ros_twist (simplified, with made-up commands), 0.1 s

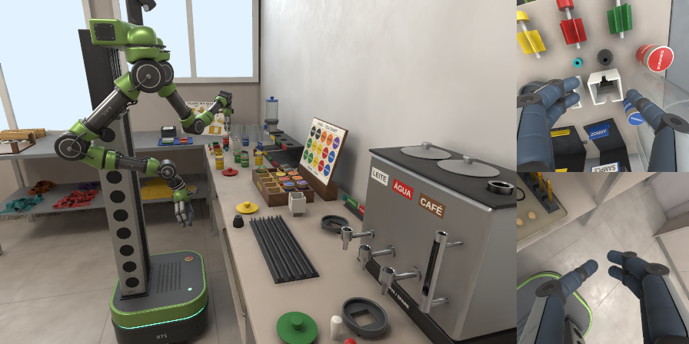R 175 -303 741, 14 -61 -78, -50 -72 48, 12, tips 0 -15 146, 12 14 147, -12 14 147. L 487 658 935, 0 -1 -100, 30 95 -1, 61, tips 0 40 146, 12 -38 146, -12 -38 146. Base. Camera 202 -1442 1358, 22 92 -34, 97 -23 0

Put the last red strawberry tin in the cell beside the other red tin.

right_twist: {linear: {x: -0.001, y: 0.003, z: 0.001}, angular: {x: 0.00, y: 0.00, z: 0.00}}
right_gripper: {position: 0.012}
right_thumb: {thumb_x: 0.000, thumb_y: 0.000, thumb_z: 0.000}
right_index: {index_x: 0.000, index_y: 0.000, index_z: 0.000}
right_middle: {middle_x: 0.000, middle_y: 0.000, middle_z: 0.000}
left_twist: {linear: {x: -0.011, y: 0.244, z: 0.006}, angular: {x: 0.04, y: -0.01, z: 0.34}}
left_gripper: {position: 0.061}
left_thumb: {thumb_x: 0.000, thumb_y: 0.000, thumb_z: 0.000}
left_index: {index_x: 0.000, index_y: 0.000, index_z: 0.000}
left_middle: {middle_x: 0.000, middle_y: 0.000, middle_z: 0.000}
cmd_vel: {linear: {x: 0.000, y: 0.000}, angular: {z: 0.00}}
